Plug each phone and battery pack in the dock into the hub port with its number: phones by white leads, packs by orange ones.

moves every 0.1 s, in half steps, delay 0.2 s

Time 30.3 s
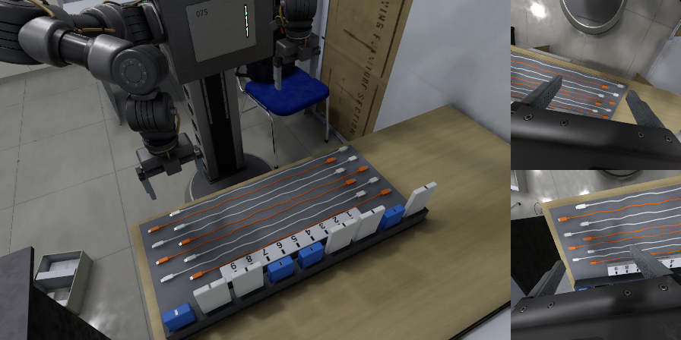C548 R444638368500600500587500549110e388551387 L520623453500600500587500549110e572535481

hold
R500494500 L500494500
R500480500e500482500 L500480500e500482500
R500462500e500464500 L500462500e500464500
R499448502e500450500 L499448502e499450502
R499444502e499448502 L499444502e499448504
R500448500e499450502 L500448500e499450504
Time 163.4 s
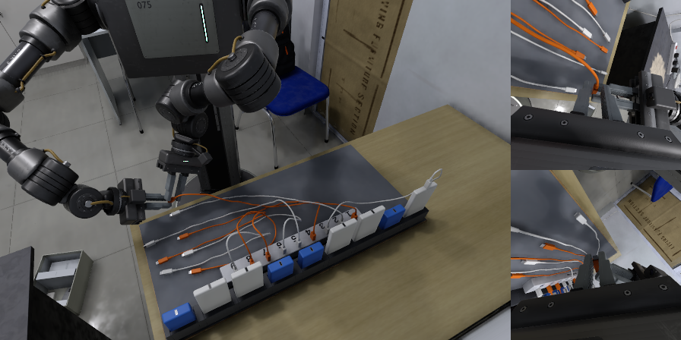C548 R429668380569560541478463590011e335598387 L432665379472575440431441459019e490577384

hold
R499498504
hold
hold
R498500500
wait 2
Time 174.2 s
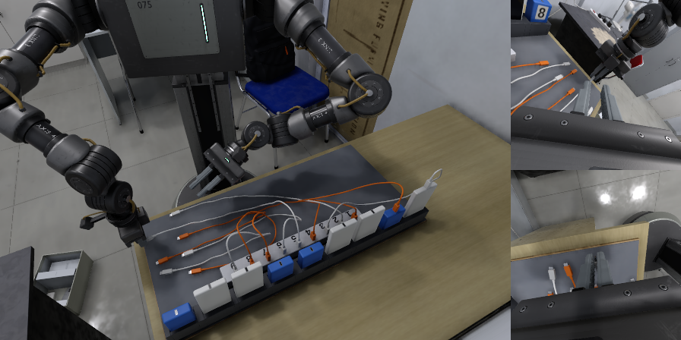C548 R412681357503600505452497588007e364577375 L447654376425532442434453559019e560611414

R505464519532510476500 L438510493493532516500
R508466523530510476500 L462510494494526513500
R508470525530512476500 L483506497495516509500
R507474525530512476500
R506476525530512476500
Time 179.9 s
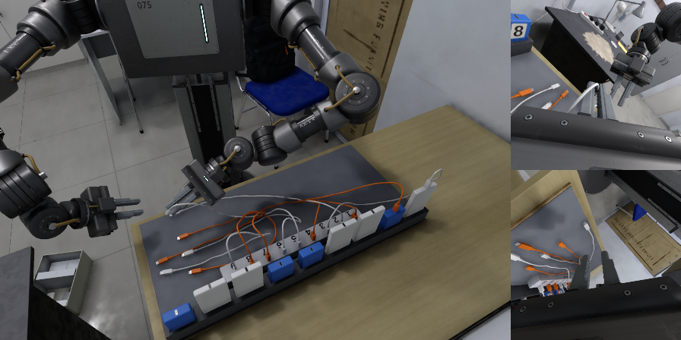C548 R413660369555564553465460585020e342584381 L440648357424532443435453560007e551604403

R508510511478492516500 L622476499509466482500e565442535
R510514512478492516500e511480494 L624480502509468482500e562440538
R513516514479492518500 L625486508509468482500e558442542
R513516516479494518500 L626488512509468482500e555448547
R513518518479492518500 L627490516509468482500e551446548
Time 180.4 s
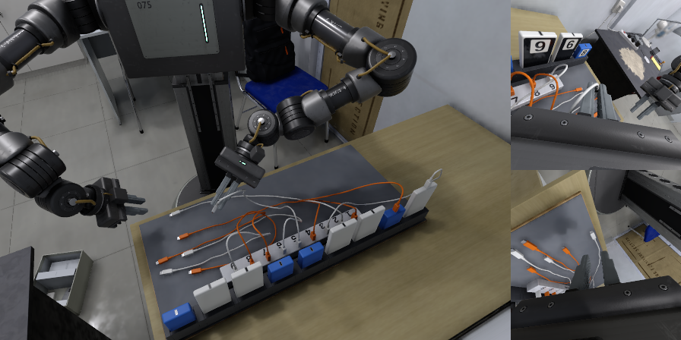C548 R415663372542580543464471589020e342580380 L470641355450546427415461534007e567590411

R513520516478492516500 L627492518507468483500e543442545
R515522516478492516500 L625494518507468484500
R515524518478494516500 L627498518509468484500
R515524518479494518500 L627500518511466482500
R515526518479494518500 L629502516511466480500
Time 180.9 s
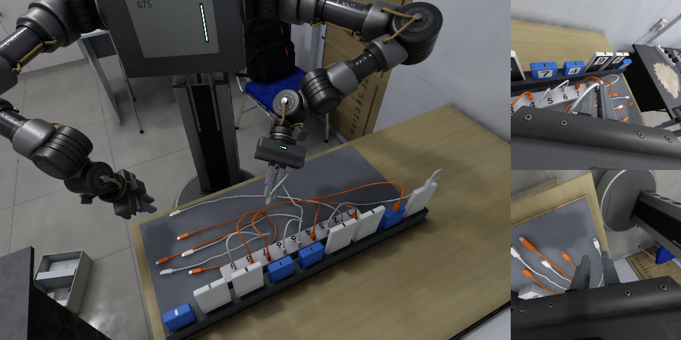C548 R418668376527592529462482591020e348577378 L501639359478556420404472507007e580577423

R513528516479492518500 L626502514511464480500
R513528514478492516500 L621506509511464480500e489452486
R513528514478492516500 L614508502511462480500e476468468
R510528512478492516500 L606510493511464480500e475488460
R510528510479494518500 L597510483509466482500e472492458
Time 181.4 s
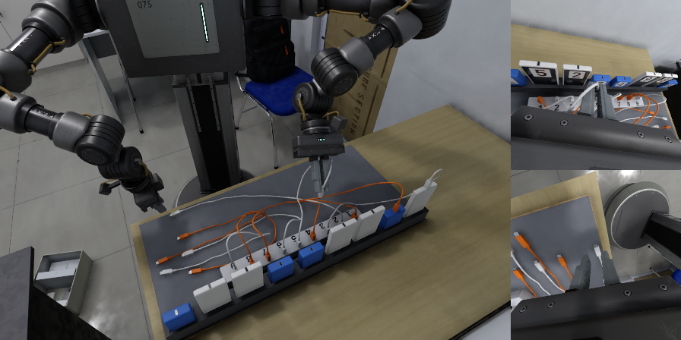C548 R422674380511598513458493591020e359578376 L532639362510563423403488478007e583564428

R508530509482494515500 L583512473508472486500
R508532509 L563512465
R503530506 L541510466504494497500
R501518504 L521506480
R500506500498500500500
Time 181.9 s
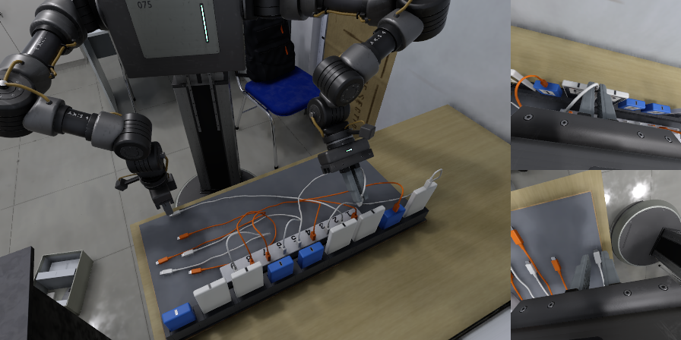C548 R424682382500600501455500589020e372581375 L552641356532565431410500457007e580563424

L498500500
hold
hold
R500510500 L517502505
R500520500 L532506509
